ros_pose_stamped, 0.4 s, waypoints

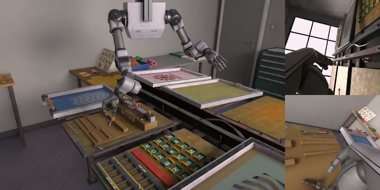R 494 -341 72, 0 0 -100, -50 -87 0, 16, tips 15 25 125, 22 68 125, 5 43 74, -11 40 66, -27 37 60. L 427 413 282, 42 53 -74, -90 36 -26, 96, tips 15 12 123, 26 -105 124, 5 -106 125, -16 -106 122, -40 -102 103. Base. Camera 1718 -449 668, -90 23 -36, 25 97 0
right_pose: {position: {x: 0.4941, y: -0.3412, z: 0.0723}, orientation: {x: -0.967, y: 0.256, z: 0.000, w: 0.002}}
right_gripper: {position: 0.0160}
right_thumb: {thumb_x: 0.0152, thumb_y: 0.0248, thumb_z: 0.1247}
right_index: {index_x: 0.0224, index_y: 0.0682, index_z: 0.1254}
right_middle: {middle_x: 0.0050, middle_y: 0.0433, middle_z: 0.0744}
right_ring: {ring_x: -0.0113, ring_y: 0.0396, ring_z: 0.0658}
right_little: {little_x: -0.0270, little_y: 0.0374, little_z: 0.0595}
left_pose: {position: {x: 0.4269, y: 0.4134, z: 0.2819}, orientation: {x: -0.558, y: 0.746, z: 0.091, w: 0.351}}
left_gripper: {position: 0.0960}
left_thumb: {thumb_x: 0.0150, thumb_y: 0.0120, thumb_z: 0.1231}
left_index: {index_x: 0.0259, index_y: -0.1054, index_z: 0.1244}
left_middle: {middle_x: 0.0050, middle_y: -0.1062, middle_z: 0.1253}
left_ring: {ring_x: -0.0161, ring_y: -0.1063, ring_z: 0.1217}
left_little: {little_x: -0.0397, little_y: -0.1020, little_z: 0.1032}
base: {forward: 0.0000, left: 0.0000, turn_left: 0.000}

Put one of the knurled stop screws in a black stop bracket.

right_pose: {position: {x: 0.4945, y: -0.3414, z: 0.0228}, orientation: {x: -0.960, y: 0.280, z: 0.001, w: 0.002}}
right_gripper: {position: 0.0154}
right_thumb: {thumb_x: 0.0154, thumb_y: 0.0248, thumb_z: 0.1248}
right_index: {index_x: 0.0224, index_y: 0.0683, index_z: 0.1255}
right_middle: {middle_x: 0.0050, middle_y: 0.0433, middle_z: 0.0747}
right_ring: {ring_x: -0.0114, ring_y: 0.0395, ring_z: 0.0658}
right_little: {little_x: -0.0270, little_y: 0.0374, little_z: 0.0602}
base: {forward: -0.0002, left: -0.0002, turn_left: 0.000}
